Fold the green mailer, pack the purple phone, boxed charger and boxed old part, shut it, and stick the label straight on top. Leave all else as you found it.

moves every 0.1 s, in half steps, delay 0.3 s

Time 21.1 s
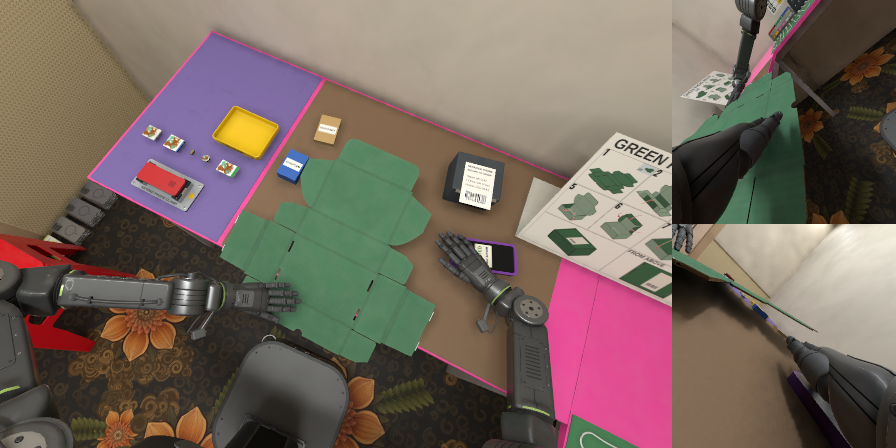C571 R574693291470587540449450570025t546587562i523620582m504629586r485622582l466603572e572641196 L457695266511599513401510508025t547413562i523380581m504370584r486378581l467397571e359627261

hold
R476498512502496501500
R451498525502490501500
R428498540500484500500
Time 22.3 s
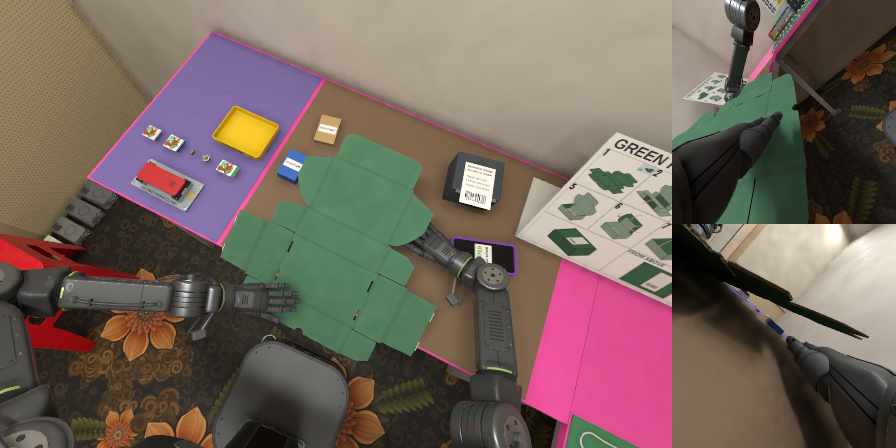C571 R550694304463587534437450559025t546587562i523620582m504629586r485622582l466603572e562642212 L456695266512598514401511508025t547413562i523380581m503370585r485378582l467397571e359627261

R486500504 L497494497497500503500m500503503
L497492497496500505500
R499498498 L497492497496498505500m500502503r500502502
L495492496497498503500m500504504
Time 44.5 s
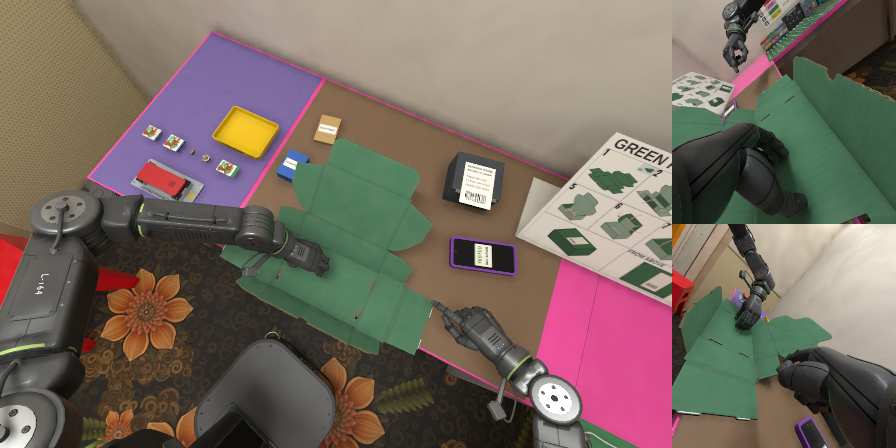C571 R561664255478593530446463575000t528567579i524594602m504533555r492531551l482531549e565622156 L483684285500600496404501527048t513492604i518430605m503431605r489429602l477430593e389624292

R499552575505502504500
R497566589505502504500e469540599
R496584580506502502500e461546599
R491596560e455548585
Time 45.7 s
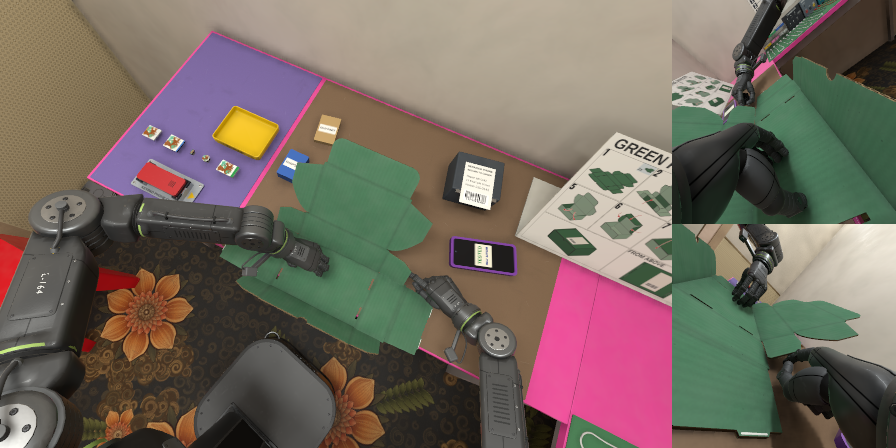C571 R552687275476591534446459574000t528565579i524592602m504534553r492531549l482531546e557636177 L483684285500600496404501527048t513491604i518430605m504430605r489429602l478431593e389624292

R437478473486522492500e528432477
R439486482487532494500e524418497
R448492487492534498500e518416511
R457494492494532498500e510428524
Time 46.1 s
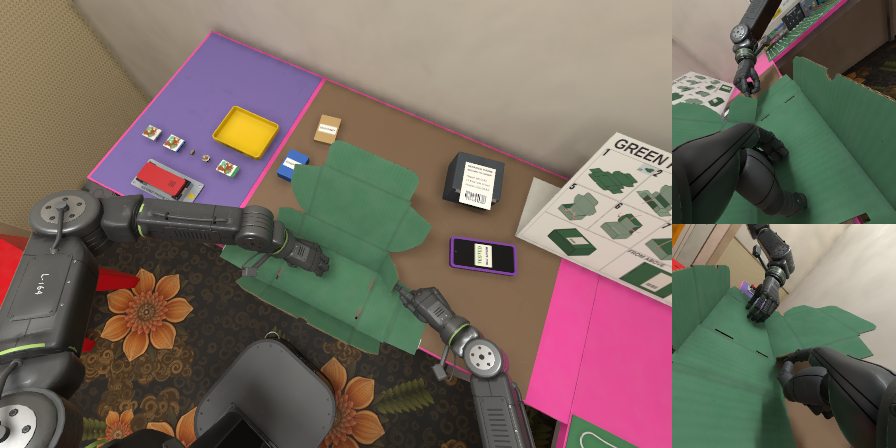C571 R542682266481594527444467576000t528565579i524592602m504534553r492531549l482531546e562629167 L483684285500600496404501527048t513491604i518430605m503430605r489429602l478431593e389624292

R460496493496526501500e503474511
R455500497496530501500e494540492
R451500503496538499500 Lm499493502
R454500509497546497500i501501500
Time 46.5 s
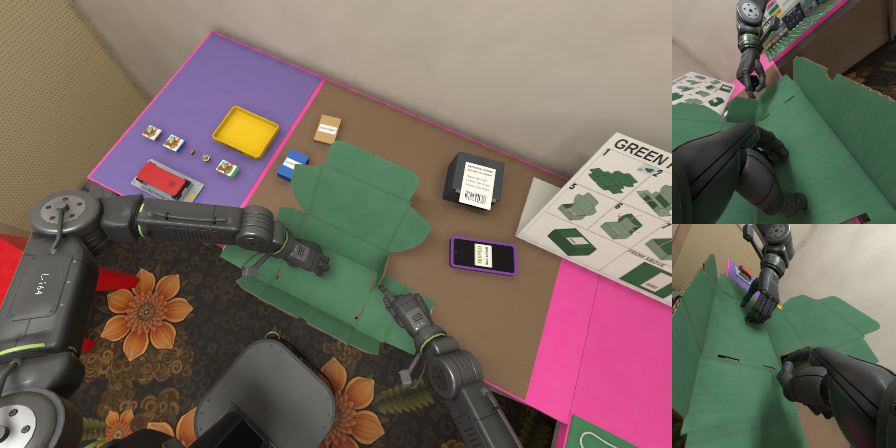C571 R533680264490596524460474588000t528565579i524592602m504534553r492531549l482531546e566614168 L483684285500600496404501527048t513491604i518430605m503430605r489429602l478431593e389624292

R456500516499548498500i501501500
R457502525498546499500
R460504532500542500500 Lt500499500
R466508538500536500500 Lm500493502
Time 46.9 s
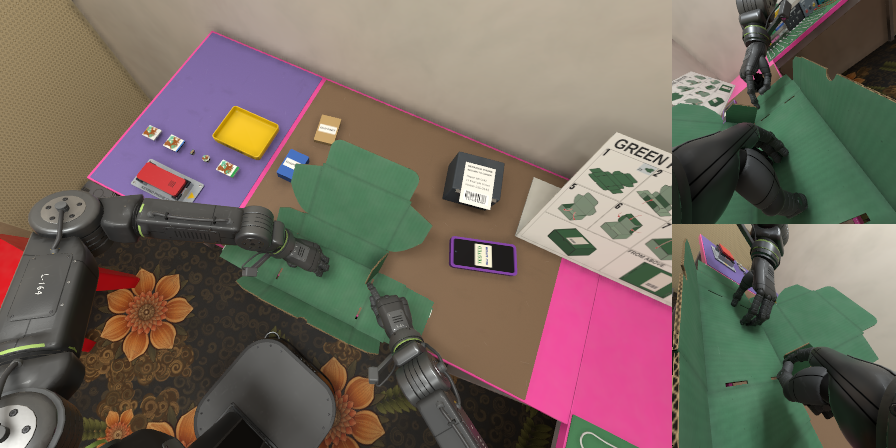C571 R525680263495597523480477595000t528565579i524592602m504534553r492531549l482531546e564624167 L483684285500600496404501527049t513492604i518430605m503430605r489429602l478431593e389624292

R473512542501526498500 Ll499497499
R488508521501514498500 Ll499497499
R501498490i500502499 Lm500493502
R520488460500498500500e521482462
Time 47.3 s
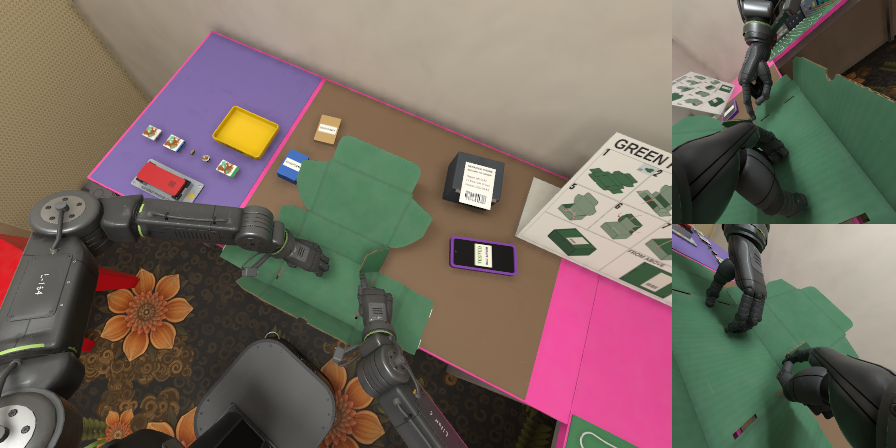C571 R517680269501597522505478597000t528565579i525592602m504534553r492531549l482531546e558635173 L483684285500600496404501527049t513491604i518430605m503430605r489429602l478431593e389624292

R535484444500496500500i500502499e531472442
R549468447500488500500i499500500
R558446458500480500500 Lm500493502
R556432456500472500500
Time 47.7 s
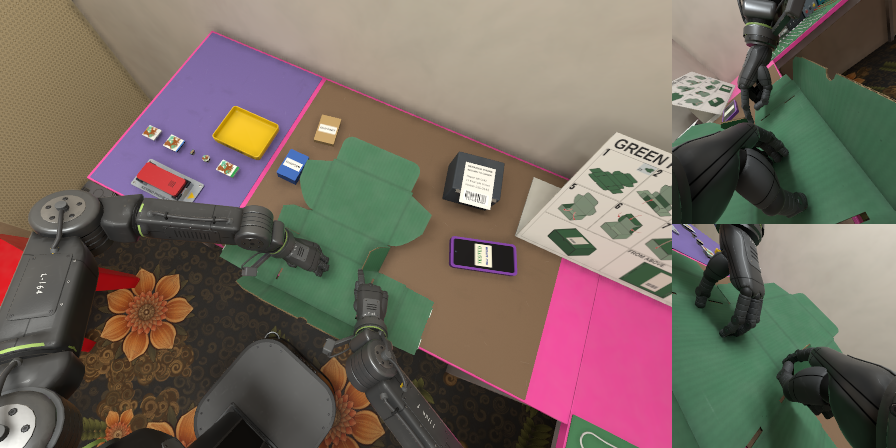C571 R517681269503597523511477597000t528565579i525593602m504534553r492531549l482531546e557637174 L483684285500600496404501527048t513491604i518430605m503430605r489429602l477431593e389624292

R548430443501466502500
R536458419503466503500
R524492397506472502500
R515520382508476502500
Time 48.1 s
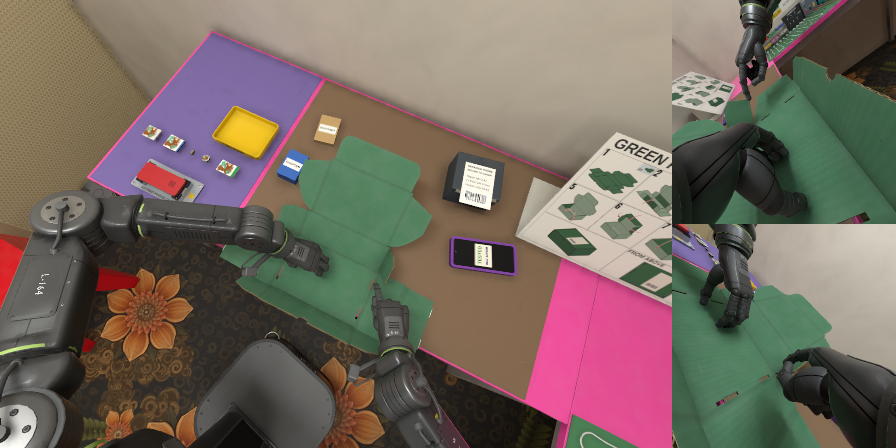C571 R525674261501597523503477597000t528565579i524593602m504534553r492531549l482531546e564627162 L483684285500600496404501527048t513491604i518430605m503430605r489429602l477431593e389624292

R511532374508476502500
R510544378505478504500
R509554388505480504500
R501570423503486503500
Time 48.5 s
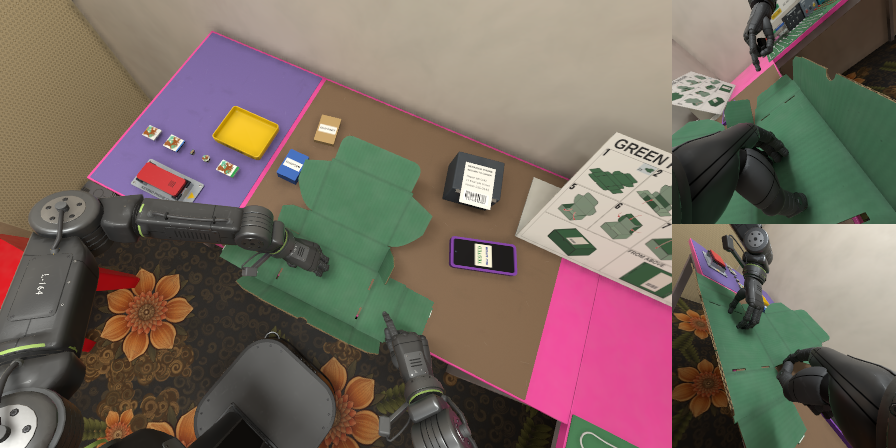C571 R531668243496596526482473595000t528565579i524593602m504534553r492531549l482531546e565618142 L483684285500600496404501527048t513491604i518430605m503430605r489429602l477431593e389624292

R491582466502492501500
R474566505
R459534528
R463506529
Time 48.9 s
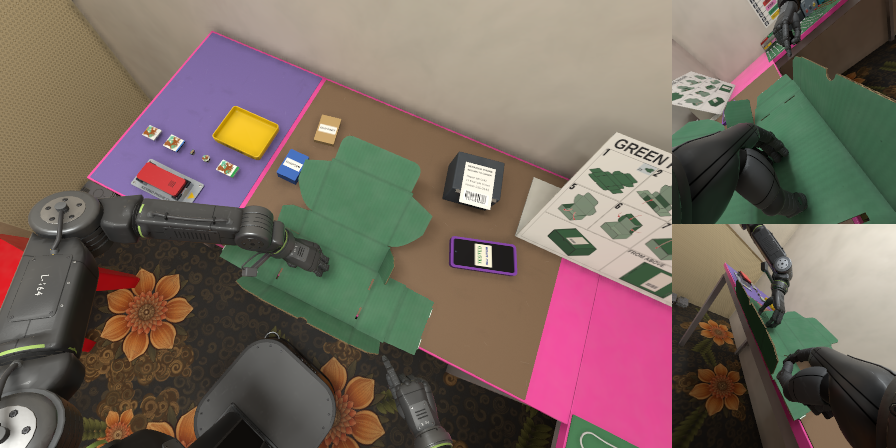C571 R533678223491595530471469591000t528565579i524593602m504534553r492531549l482531546e561613124 L483684285500600496404501527048t513491604i518430605m503430605r489429602l477431593e389624292

Lt499500500m500493502
R492498506
hold
hold
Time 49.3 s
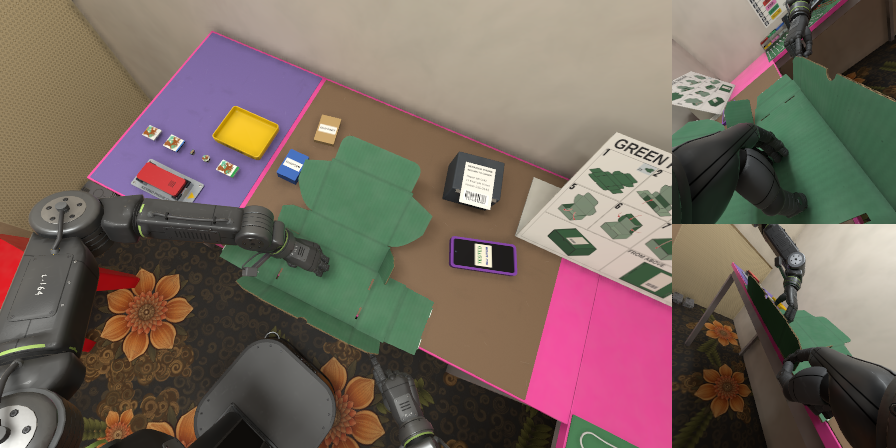C571 R527686226491595529470469590000t528565579i524593602m504534553r492531549l482531546e561621129 L483684285500600496404501527048t513491604i518430605m503430605r489429602l477431593e389624292

R509488519494498498500
R518476539485496496500
R524468553478492491500e528462575
R521466558474488490500
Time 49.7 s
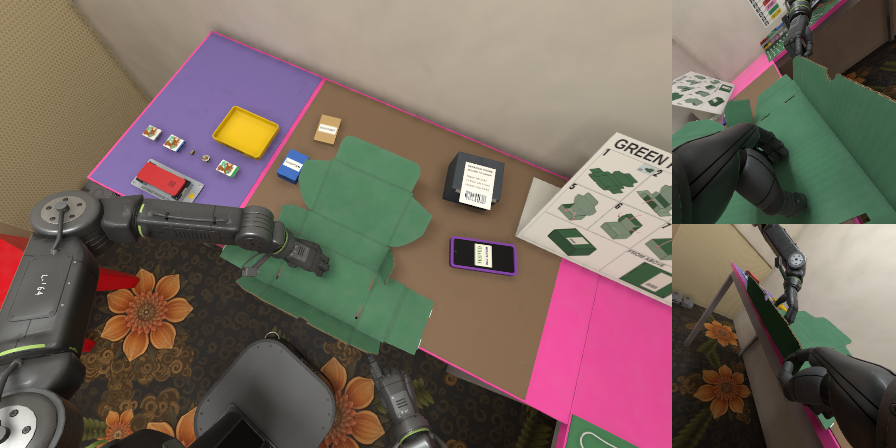C571 R526686227491595529470469590000t528565579i524593602m504534553r492531549l482531546e561622129 L483684285500600496404501527048t513491604i518430605m503430605r489429602l477431593e389624292

R513468562476480489500
R500472566480472490500
R486480569487466494500i500501500
R474488569494462498500
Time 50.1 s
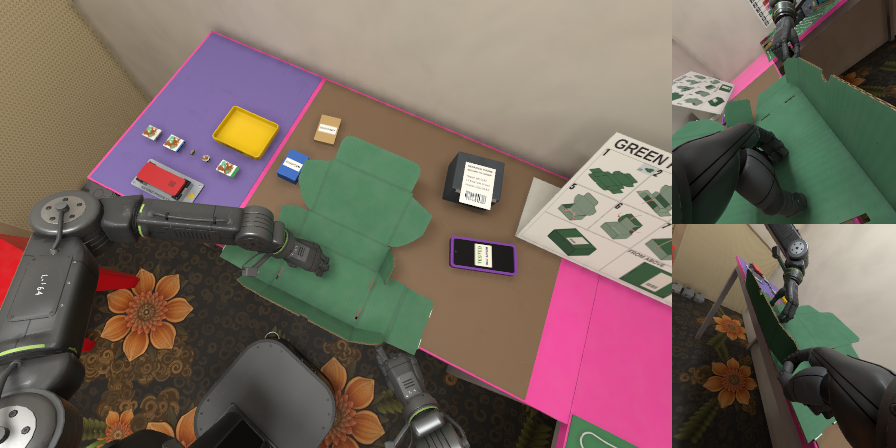C571 R529682233493598520466479592000t528565579i524592602m504534553r492531549l482531546e565617141 L483684285500600496404501527048t512491604i518430605m503430605r489429602l477431593e389624292

R463494562497460497500
R454498551495460496500 Lm500492502
R444500534493462494500 Lt500500501
R441502518492466491500i501502499 Ll500497499
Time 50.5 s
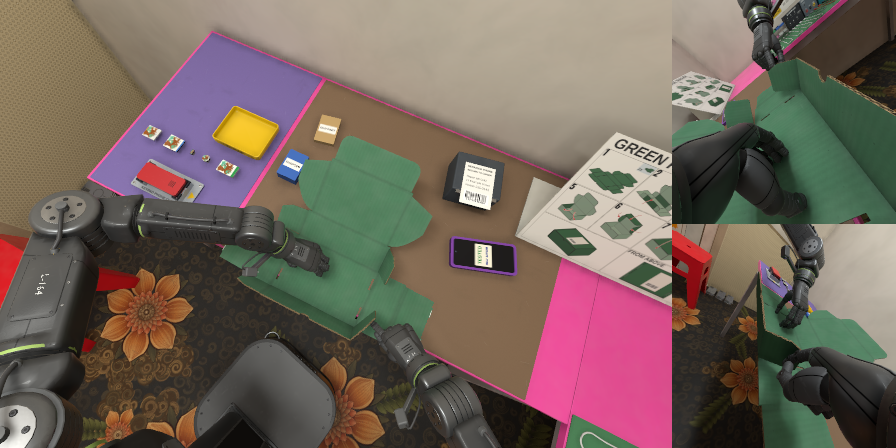C571 R528678247496600507446492584000t528565579i524591603m504534553r492531549l482531546e567614158 L483684285500600496404501527048t512491604i518430605m503430605r489429602l477431593e389624292

R446506501494474492500
R459508492495480494500i501503498 Lt500501500
R488502497499492498500
R519494507500500500500
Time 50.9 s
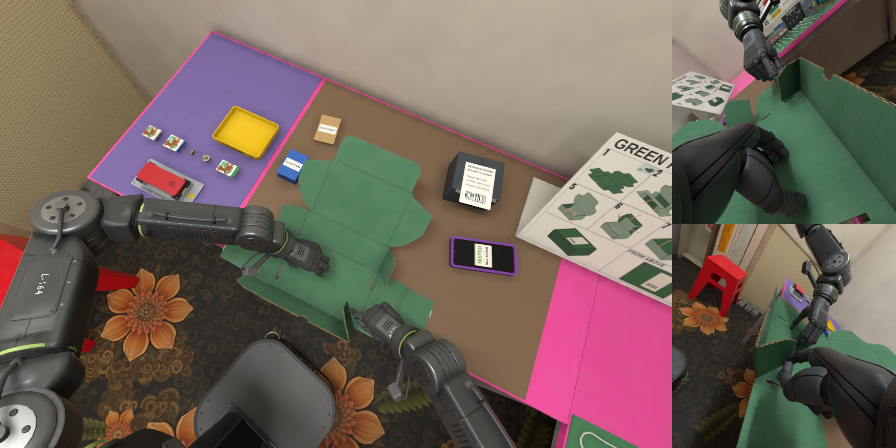C571 R519678254498600502427497568000t528565579i524591603m504534553r492531549l482531546e565615172 L483684285499600496404501527048t513491605i518430605m503430605r489429602l477431593e389624292

R549486510500504500500 Lt500502499
R565480504502506501500e507486481 Lm500493502
R565460490503510503500e513476462 Ll499497499
R557436477505516506500i500499501e516468444
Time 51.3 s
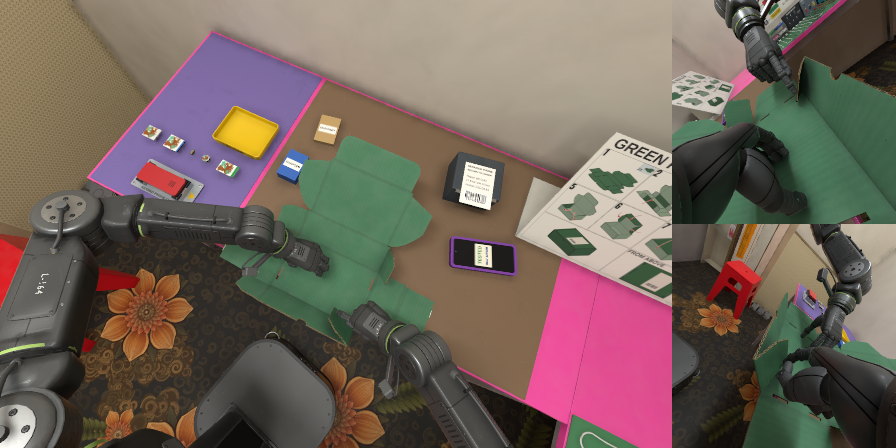C571 R516678253500600500422500563000t528565579i524594601m504534553r492531549l482531546e564615175 L483684285499600496404501527048t513490605i518430605m503430605r489429602l478431593e389624292

R540424470508524507500i500498501e514474429 Lt500499500
R527430470514530508500e512476422
R517454476518534509500
R514480479520536510500
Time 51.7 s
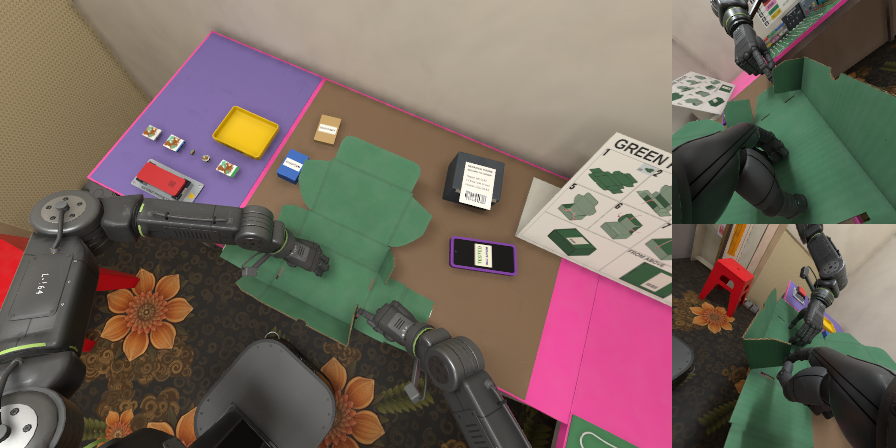C571 R527671253499600502426498567000t528565579i525594601m504534553r492531549l482531546e566611169 L483684285500600496404501527049t512492604i518430605m504430605r489429602l478431593e389624292

R513496483520536510500
R514502481522538509500
R512502481522538509500
R510500480522538509500
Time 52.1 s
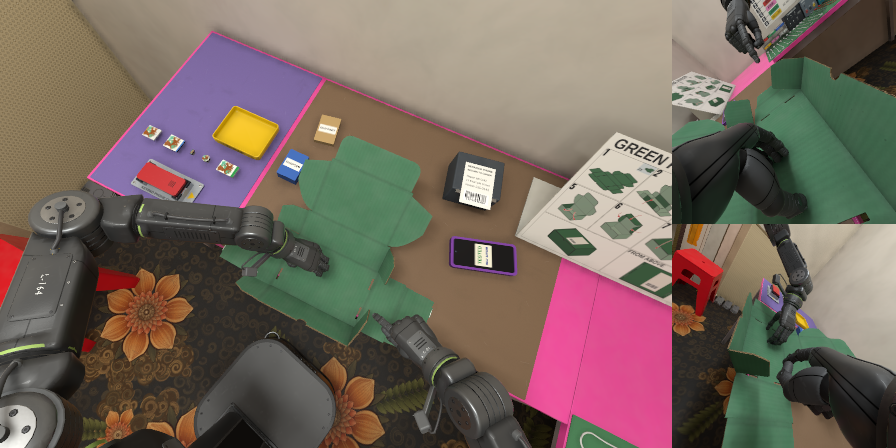C571 R531662248495599513442487580000t528565579i525592602m504534553r492531549l482531546e568608155 L483684285500600496404501527049t512492604i518430605m503430605r489429602l478431593e389624292

R509502482522536509500
R509502482522536509500
R509502482522538509500
R511500482522538509500
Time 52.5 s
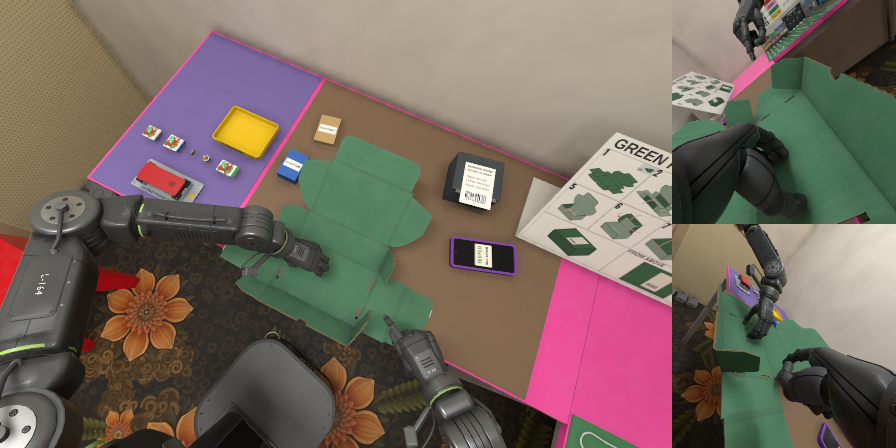C571 R533662245495596528464472589000t528565579i525592602m504534553r492531549l482531546e567610144 L483684285500600496404501527049t512492604i518430605m503430605r489429602l478431593e389624292

R510500486519534507500
R510502488517528507500
R507502492513520504500
R504500495510514503500
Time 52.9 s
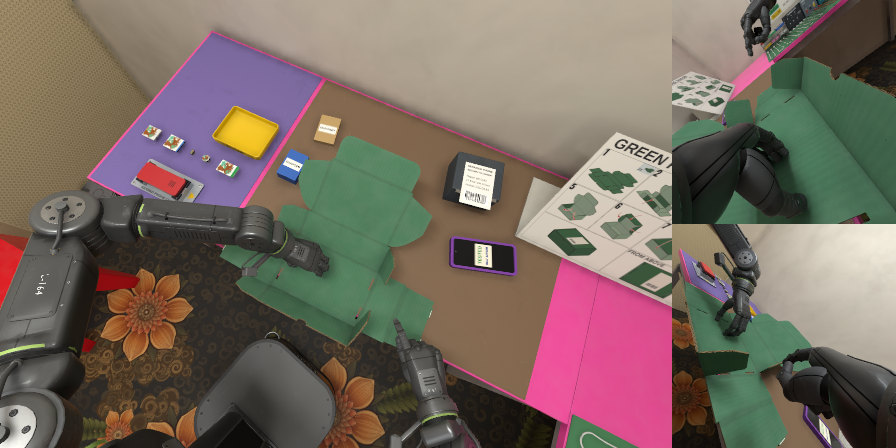C571 R535662243497591542487458590000t528565579i525592602m504534553r492531549l482531546e564618134 L483684285500600496404501527049t512492604i518430605m503430605r489429602l478431593e389624292

hold
hold
R500500500
hold
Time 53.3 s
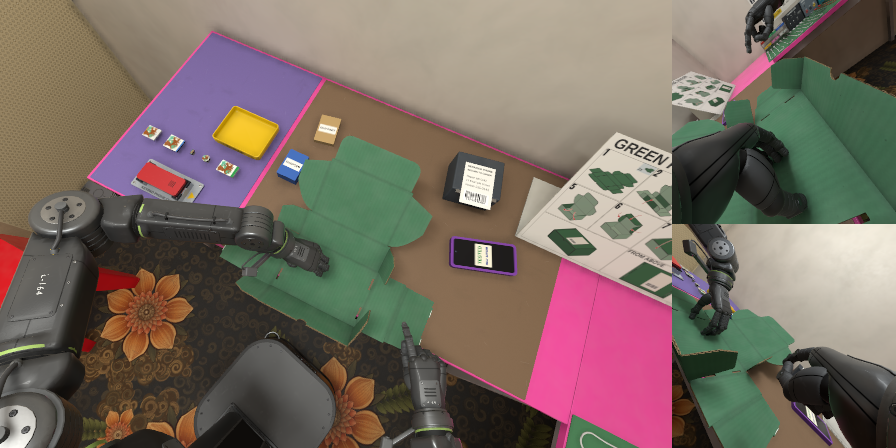C571 R537662241501587549500451587000t528565579i525592602m504534553r492531549l482531546e561623130 L483684285500600496404501527049t512491604i518430605m503430605r489429602l478431593e389624292

hold
hold
hold
R501502498
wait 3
R500500500
Rt499495507i499500501m500499504r500500501
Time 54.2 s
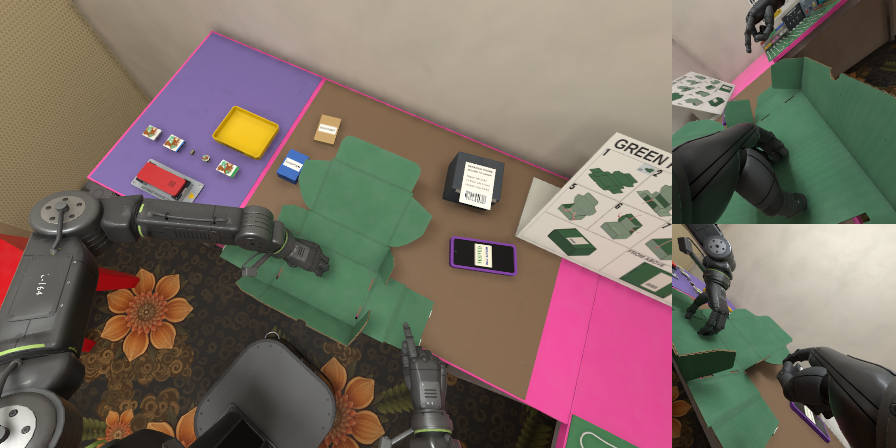C571 R537662241501586550502450586000t528565579i525592602m504534553r492531549l482531546e561623129 L483684285500600496404501527049t512491604i518430605m503430605r489429602l478431593e389624292

Rt497477520i496499502m500500520r500496509l500498503
Rt492446527i494497502m500522545r499508538l501498522
Rt489437518m499550546r498540552l498518542 Lm500493503
Rt488449506i497498501r498555542l494551538
Rt491469496m499532508r499551516l493554520
Rm500517500r499527500l497540499
